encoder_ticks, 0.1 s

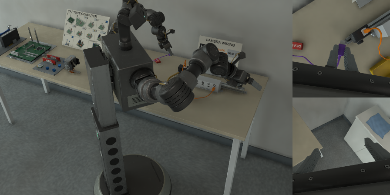R joints 9 120 22 126 -65 5 -61, 465 -475 480, 72 -9 -69, 23 -91 35, 110. L joints 107 64 -111 135 -72 -20 -25, 459 372 176, 41 -1 -91, -4 -100 -1, 16. Torso joints 746. Base. Camera -317 -1419 1366, 24 74 -63, 94 -34 -4
2147,3412,2299,3483,1310,2103,1350,110,3269,2777,788,3579,1231,1816,1768,16,746,0,0,2048

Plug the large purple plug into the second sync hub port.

2149,3412,2300,3482,1309,2105,1348,110,3313,2628,744,3571,1217,1823,1973,0,745,0,0,2048
